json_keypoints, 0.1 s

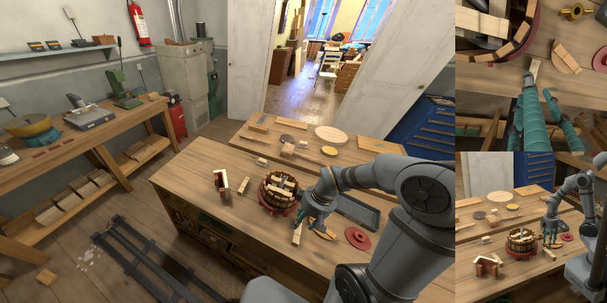R 417 71 110, 1 1 -100, 83 -56 1, 56. Base. Camera 13 208 761, 66 36 -66, 48 -88 0
{"arm": {"points": [416.0, 70.2, 229.9, 385.8, 91.9, 109.7, 448.9, 49.7, 110.2]}, "base": [0.0, 0.0, 0.000]}

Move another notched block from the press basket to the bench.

{"arm": {"points": [418.0, 72.5, 282.0, 389.2, 96.3, 161.8, 448.8, 49.1, 162.2]}}
